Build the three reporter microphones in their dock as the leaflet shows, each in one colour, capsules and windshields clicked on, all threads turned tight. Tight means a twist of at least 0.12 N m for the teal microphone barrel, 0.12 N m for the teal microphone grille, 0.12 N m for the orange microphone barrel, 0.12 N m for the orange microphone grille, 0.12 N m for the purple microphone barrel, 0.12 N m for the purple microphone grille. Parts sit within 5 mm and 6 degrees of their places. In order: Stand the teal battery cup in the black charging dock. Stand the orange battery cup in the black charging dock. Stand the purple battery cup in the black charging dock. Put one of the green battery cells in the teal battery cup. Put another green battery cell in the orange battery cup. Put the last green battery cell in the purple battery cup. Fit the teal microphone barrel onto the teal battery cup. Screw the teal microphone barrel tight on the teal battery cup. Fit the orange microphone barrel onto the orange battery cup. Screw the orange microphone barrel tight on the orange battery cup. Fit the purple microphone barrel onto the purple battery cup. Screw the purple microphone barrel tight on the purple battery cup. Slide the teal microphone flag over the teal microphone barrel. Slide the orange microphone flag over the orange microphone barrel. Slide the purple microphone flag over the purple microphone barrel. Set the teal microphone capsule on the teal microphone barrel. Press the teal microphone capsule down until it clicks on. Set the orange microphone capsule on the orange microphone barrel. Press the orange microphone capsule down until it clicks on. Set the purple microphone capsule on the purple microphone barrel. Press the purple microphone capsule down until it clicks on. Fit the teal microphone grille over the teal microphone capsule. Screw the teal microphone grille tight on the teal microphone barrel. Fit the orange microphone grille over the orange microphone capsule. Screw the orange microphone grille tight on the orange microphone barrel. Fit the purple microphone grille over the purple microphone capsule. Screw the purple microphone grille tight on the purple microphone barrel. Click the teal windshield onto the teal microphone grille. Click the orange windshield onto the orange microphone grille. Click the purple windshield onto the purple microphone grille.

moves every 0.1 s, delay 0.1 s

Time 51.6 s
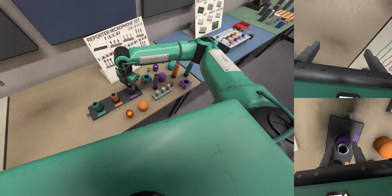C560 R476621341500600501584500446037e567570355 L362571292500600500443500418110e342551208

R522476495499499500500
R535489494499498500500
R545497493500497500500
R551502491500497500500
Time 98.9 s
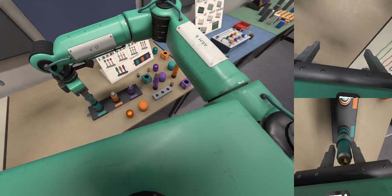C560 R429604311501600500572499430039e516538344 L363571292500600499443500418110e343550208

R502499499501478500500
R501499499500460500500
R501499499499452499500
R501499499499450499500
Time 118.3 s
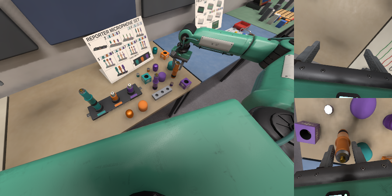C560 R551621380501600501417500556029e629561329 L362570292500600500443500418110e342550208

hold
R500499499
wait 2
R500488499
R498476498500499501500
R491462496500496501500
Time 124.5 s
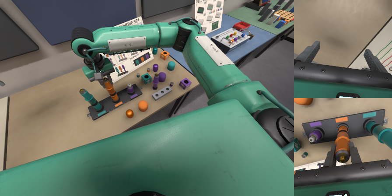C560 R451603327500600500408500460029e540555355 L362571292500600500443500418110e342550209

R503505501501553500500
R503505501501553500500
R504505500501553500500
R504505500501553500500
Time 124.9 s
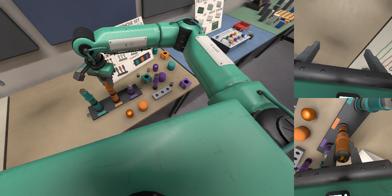C560 R452603327500600499407500537029e541555355 L362571292500600500443500418110e342550209

R504505500501554500500
R504505500501554500500
R503505499501553500500
R503505499501553500500
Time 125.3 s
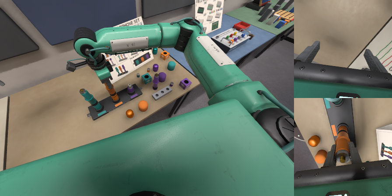C560 R453603327499600499462500593029e542556355 L362571292500600500443500418110e342550209

R503505499501553499500
R503505499501553499500
R503505498501554499500
R502505498501554499500
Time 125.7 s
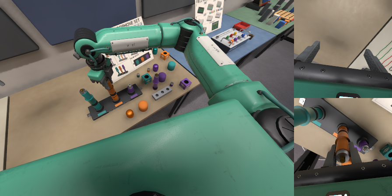C560 R453603326499600499540501592029e542556355 L362571292500600500443500418110e343550209

R502505498501553499500
R502505498501553499500
R501505499501553499500
R501505499500553499500
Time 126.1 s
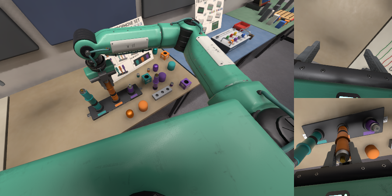C560 R452603325499600500597501526029e541556355 L362571292500600500443500418110e342550209

R501505499500553499500
R501505499501553499500
R500505499501553499500
R500505500500551499500
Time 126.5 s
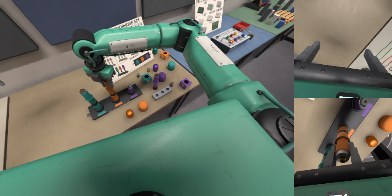C560 R452603325499600500591501458029e540556355 L362571292500600500443500418110e342550209

R501505500500539499500
R502505499500525499510
R502505499500513499500
hold
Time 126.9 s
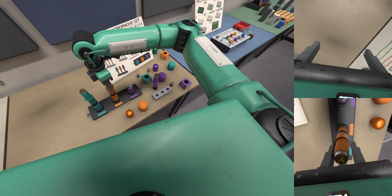C560 R452604325500600500566500425039e540556354 L362571292500600499443500418110e343550208

hold
R501498499500496500500
R502497500500478500500
R503495501500459500500
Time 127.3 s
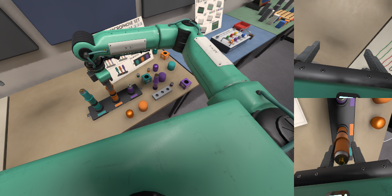C560 R452604325500600500576500435039e540556355 L362571292500600500443500418110e343550208

R503494502500450500500
R502494502500448500500
R502496501500448500500
R502498499500449500500
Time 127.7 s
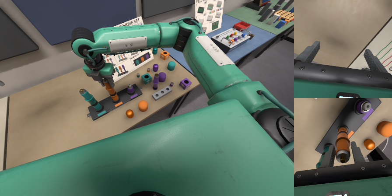C560 R452602326500600500600500506039e541555355 L362571292500600500443500418110e343550208

R501500499500449500500
R501500499500448500500
R501499499500448500500
R501499499500448500500
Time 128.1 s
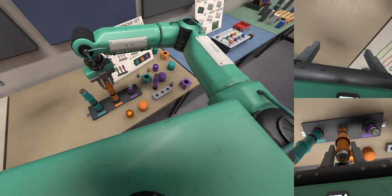C560 R452602326499600500559500581039e541555355 L362571292500600500443500418110e343550208

R502499500500448499500
R502500500500449499500
R501499499499449500500
R501499499499448500500
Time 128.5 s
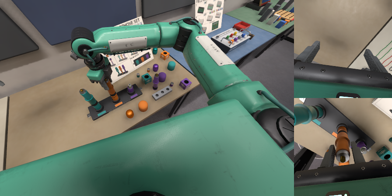C560 R452602326500600500494500600039e541555355 L362571292500600500443500418110e343550208

R501499499500448500500
R501500499500449500500
R501499499499449500500
R501499500499448500500
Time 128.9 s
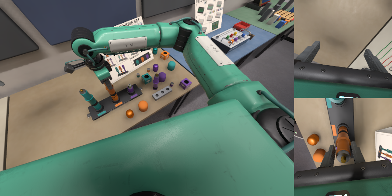C560 R452602326500600500425500567039e541555355 L362571292500600500443500418110e343550208

R501499500500448500500
R502499499500448500500
R502499499500448500500
R501499499500449500500
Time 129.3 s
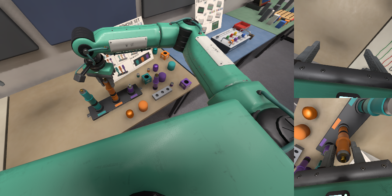C560 R452602326499600500400499494039e541556355 L362571292500600500443500418110e343550208

R501499499500449500500
R501499499500451499500
R501500500500462499500
R501500500500476500500
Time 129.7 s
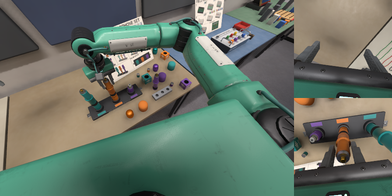C560 R452602326500600500427500431039e540555355 L362571292500600500443500418110e343550208

R501499499500489500500
R502499499500497500500
hold
hold
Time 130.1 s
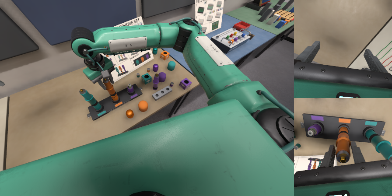C560 R452602326500600500435500424039e541556355 L362571292500600500443500418110e343550208

R501499499500500500480
hold
hold
hold
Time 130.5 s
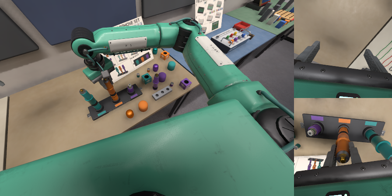C560 R452602326500600500435500424029e540556355 L362571292500600500443500418110e343550208

R501499500500501500500
R501502500500508500500
R501505499500517500500
R502505500501533500500
R502505500501548500500
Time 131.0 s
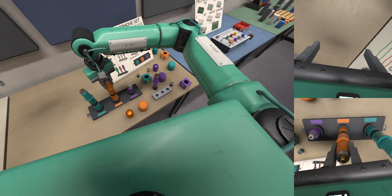C560 R452602326500600500417500445029e540556355 L362571292500600500443500418110e342550209

R501506500501554500500
R502505500501555500500
R502505500501556500500
R502505500501556500500
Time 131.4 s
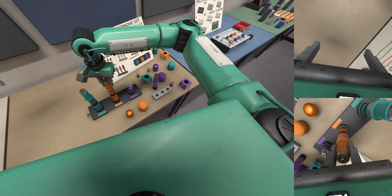C560 R452602326499600499403500524029e540556355 L362571292500600500443500418110e342550209

R502505500501555500500
R502505500501555500500
R502505500501556499500
R502505500501556499500
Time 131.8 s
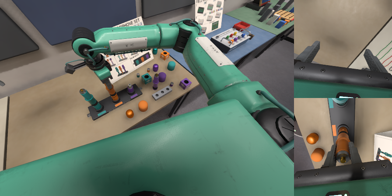C560 R452602326499600499452500588029e540556355 L362571292500600500443500418110e342550209

R503505500501555499500
R503505500501555499500
R503505499501555499500
R503505499501556499500
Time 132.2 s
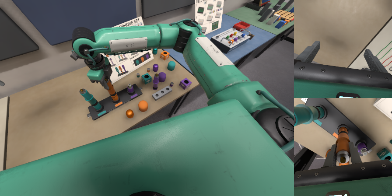C560 R452602326498600500542501591029e541556355 L362571292500600500443500418110e342550208

R503505499501556499500
R503505500500555499500
R503505499500555499500
R502505499500555499500
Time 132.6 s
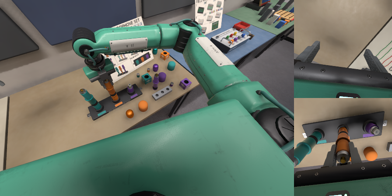C560 R452602326498600500595501530029e541557355 L362571292500600500443500418110e342550208

R502505499500555499500
R502505499500556499500
R502505499500556499500
R502505499500553499500
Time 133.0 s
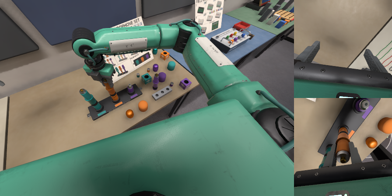C560 R452603326499600500591501459029e540557355 L362571292500600500443500418110e342550208

R502505499500540500500
R502505499500525500510
R502505499500512499500
hold
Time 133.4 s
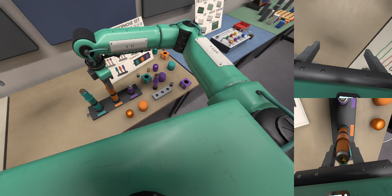C560 R452604326500600500566500425039e541557355 L362571292500600499443500418110e343550208

R501499499500501500500
R501499498500497500500
R501499499500478500500
R501499500500459500500
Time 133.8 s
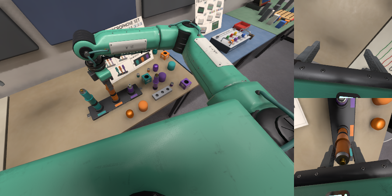C560 R452604326500600500576500435039e540557355 L362571292500600500443500418110e342550208

R501499500500450500500
R502499499500448500500
R502498499500448500500
R501498499499449500500
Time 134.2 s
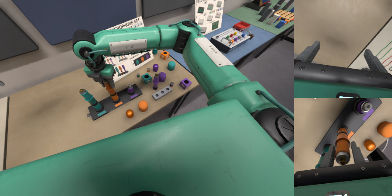C560 R452604326500600500599500516039e540557355 L362571292500600500443500418110e343550208

R501499499499449500500
R501499499500448500500
R501499500500448500500
R501498499500448500500
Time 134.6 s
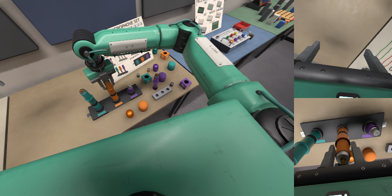C560 R452603326500600500566500575039e540557355 L362571292500600500443500418110e343550208

R502498499500449500500
R502499499500449500500
R501499500499448500500
R501499500499448500500
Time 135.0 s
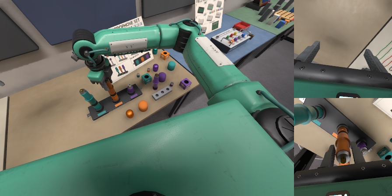C560 R452603326500600500494500600039e541556355 L362571292500600500443500418110e342550208

R501499499500448500500
R501498499500448500500
R501498499500449500500
R502499499500449500500
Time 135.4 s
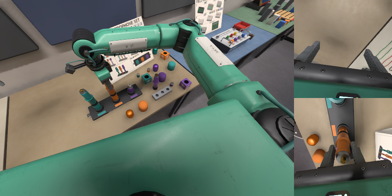C560 R452603326499600500419499559039e541556355 L362571292500600500443500418110e343550208

R502499499500448499500
R501498500500448499500
R501498500499449500500
R501499499499449500500
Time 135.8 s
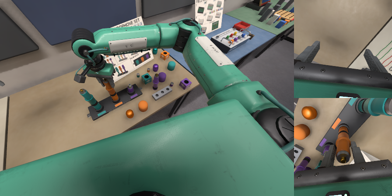C560 R452603326500600500400500494039e541556355 L362571292500600500443500418110e343550208

R501499499500448500500
R501499499500450500500
R501499499500462500500
R502499499500477500500
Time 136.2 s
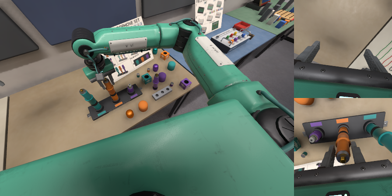C560 R452603326499600500430500428039e541556355 L362571292500600500443500418110e343550208

R502499500500489500500
hold
R501499499
R501499499500500500500
hold
R501499499500500500480
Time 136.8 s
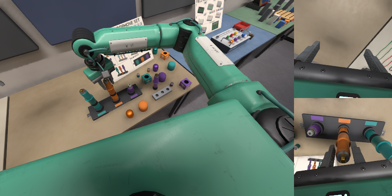C560 R452603326500600500435500424039e541556355 L362571292500600500443500418110e343550208

hold
hold
hold
R501500500500501500500
R501502500500508500500
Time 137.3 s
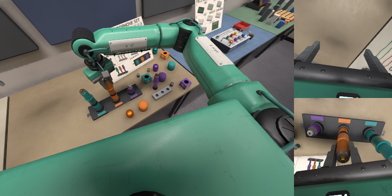C560 R452603326500600500433500425029e540556355 L362571292500600500443500418110e342550208

R502505499501518500500
R502506500501533500500
R501506500500547500500
R501506500500554500500
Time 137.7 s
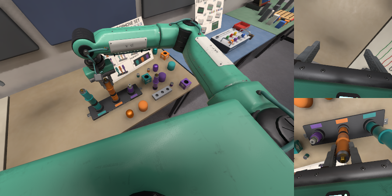C560 R452603326500600499404500472029e540556355 L362571292500600500443500418110e342550209

R502506500501556500500
R502506500501556500500
R502506500501555500500
R502506500501555500500
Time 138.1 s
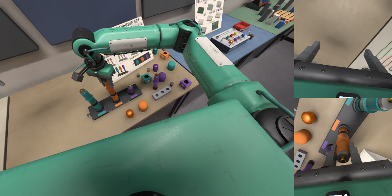C560 R452603326499600499415500552029e540557355 L362571292500600500443500418110e342550209

R502506500501556500500
R502506500501556499500
R503506500501555499500
R503506500501555499500
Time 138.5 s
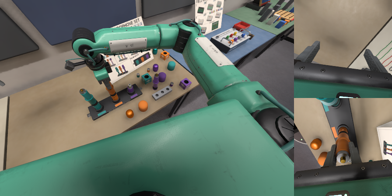C560 R452603326499600499481501598029e541557355 L362571292500600500443500418110e342550209

R503506500501556499500
R503506499501556499500
R503506499501555499500
R503506499501555499500
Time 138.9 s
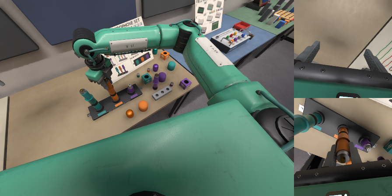C560 R452603326498600500551501586029e541557355 L362571292500600500443500418110e342550209

R502506499500556499500
R502506499500556499500
R502506499500555499500e497509499
R502506499500555499500e497509499
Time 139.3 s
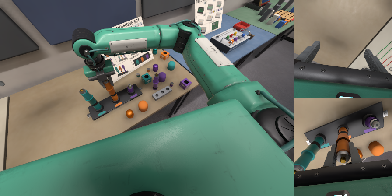C560 R452603326499600500598501520029e540558355 L362571292500600500443500418110e342550208

R502506499500555499500
R502506499500555500500
R502506499500553500500
R502506499500541499500
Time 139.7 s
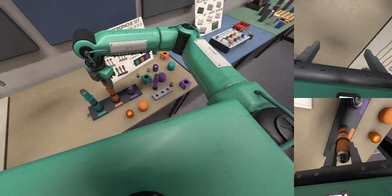C560 R452603326499600500577501436029e540559355 L362572292500600500443500418110e342551208

R502505499500525499510
R502505499500512500500
R502504499500504500500
hold
